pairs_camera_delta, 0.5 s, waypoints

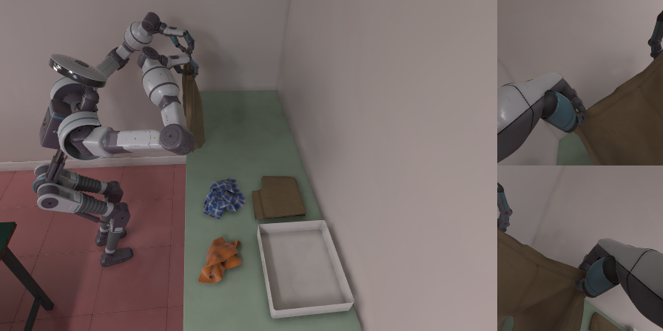R -299 -473 1691, 36 45 82, 83 -55 -6, 0, tips 22 53 151, 29 72 155, 6 67 153. L -352 -668 1900, 43 73 53, -90 31 31, 0, tips 23 -52 151, 29 -71 155, 6 -67 152. Base. Camera 1371, 6 -72 -69

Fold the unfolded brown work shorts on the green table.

R: position x=-45 y=+18 z=-16 rotation rx=-0.9 ry=-2.3 rz=+3.7 thumb thumb_x=+2 thumb_y=+17 thumb_z=-7 index index_x=+1 index_y=-16 index_z=-6 middle middle_x=+1 middle_y=-3 middle_z=-1 | L: position x=-37 y=+17 z=-16 rotation rx=-0.9 ry=-2.4 rz=+4.1 thumb thumb_x=+1 thumb_y=-18 thumb_z=-7 index index_x=+0 index_y=+16 index_z=-6 middle middle_x=+0 middle_y=+4 middle_z=-2 | base forward=+0 left=+0 turn_left=+0.0
